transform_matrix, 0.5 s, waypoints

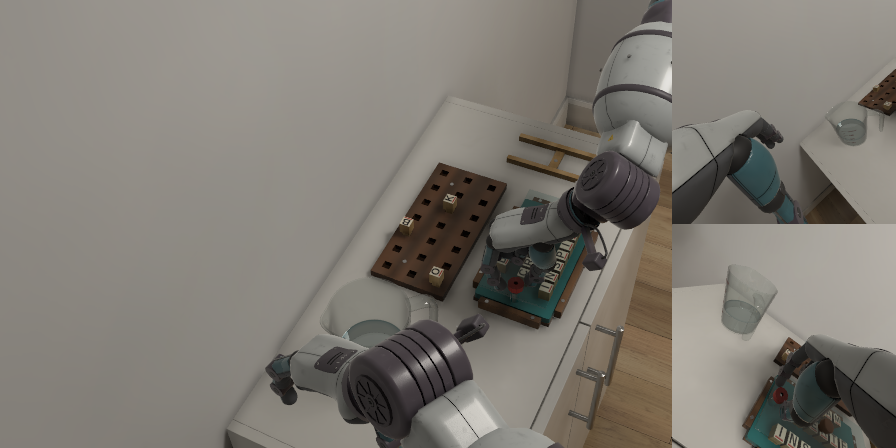R 581 139 70, 2 1 -100, 96 29 2, 8, tips 10 38 153, 34 78 154, 9 55 87. L 537 570 307, 0 1 -100, -100 0 0, 119, tips 22 14 152, 30 -130 154, 6 -130 154. Camera 138 923 1242, 48 -45 -75, -76 -64 -9
right matrix: -0.286 0.958 0.019 0.581 0.958 0.286 0.010 0.139 0.004 0.021 -1.000 0.070; gripper: 0.008; thumb: 0.010 0.038 0.153; index: 0.034 0.078 0.154; middle: 0.009 0.055 0.087
left matrix: -0.002 -1.000 0.001 0.537 -1.000 0.002 0.008 0.570 -0.008 -0.001 -1.000 0.307; gripper: 0.119; thumb: 0.022 0.014 0.152; index: 0.030 -0.130 0.154; middle: 0.006 -0.130 0.154

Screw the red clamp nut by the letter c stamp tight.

right matrix: -0.286 0.958 0.019 0.582 0.958 0.285 0.009 0.139 0.004 0.021 -1.000 0.070; gripper: 0.000; thumb: 0.007 0.048 0.153; index: 0.037 0.068 0.154
